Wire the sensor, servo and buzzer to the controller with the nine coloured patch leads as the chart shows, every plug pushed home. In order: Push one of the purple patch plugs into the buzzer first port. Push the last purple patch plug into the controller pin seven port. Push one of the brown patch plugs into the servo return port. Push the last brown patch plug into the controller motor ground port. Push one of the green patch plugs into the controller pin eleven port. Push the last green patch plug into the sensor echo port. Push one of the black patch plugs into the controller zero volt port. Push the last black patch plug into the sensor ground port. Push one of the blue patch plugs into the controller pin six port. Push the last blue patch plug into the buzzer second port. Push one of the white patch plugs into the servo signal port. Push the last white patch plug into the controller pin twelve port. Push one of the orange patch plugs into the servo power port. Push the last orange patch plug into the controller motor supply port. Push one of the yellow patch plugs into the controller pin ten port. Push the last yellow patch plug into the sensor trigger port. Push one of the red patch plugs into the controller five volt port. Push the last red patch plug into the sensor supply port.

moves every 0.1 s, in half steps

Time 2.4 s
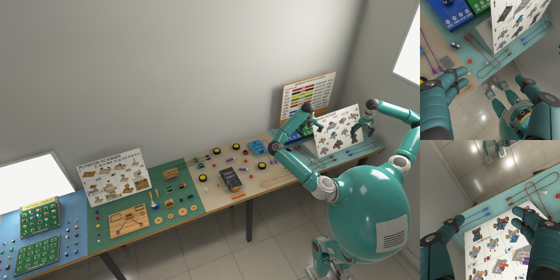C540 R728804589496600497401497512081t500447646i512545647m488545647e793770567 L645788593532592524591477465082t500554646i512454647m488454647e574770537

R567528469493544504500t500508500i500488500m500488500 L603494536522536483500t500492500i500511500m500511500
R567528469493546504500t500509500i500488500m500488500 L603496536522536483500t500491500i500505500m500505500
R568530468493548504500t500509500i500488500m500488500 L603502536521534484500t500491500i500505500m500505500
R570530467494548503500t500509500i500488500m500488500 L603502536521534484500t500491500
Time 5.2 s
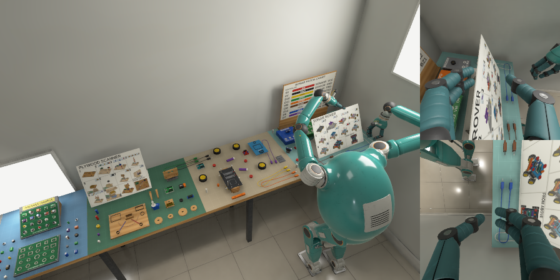C540 R755821605481598493461499592017t500482645i512517647m488517647e809773544 L709788655577560521535487407055t500537646i512465646m488465646e624781586

R502498493 B513499505
hold
hold
hold
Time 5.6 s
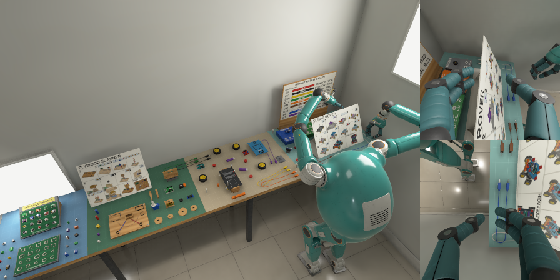C540 R755821605481598494461498592017t500482645i512517647m488517647e808773549 L709787655577560521535488407055t500537646i512465646m488465646e623781588

hold
hold
hold
hold
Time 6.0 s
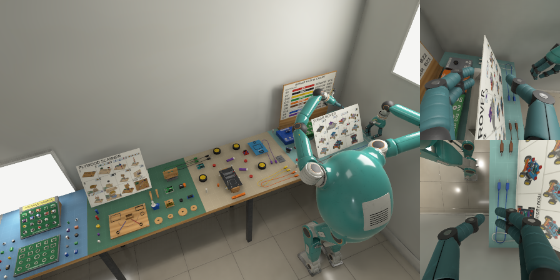C540 R755821605481598494461498592017t500482645i512517647m488517647e808773548 L709787656577560521535488407055t500537646i512465646m488465646e623781588

hold
hold
L499518501t500495500i500505500m500505500
L499534501
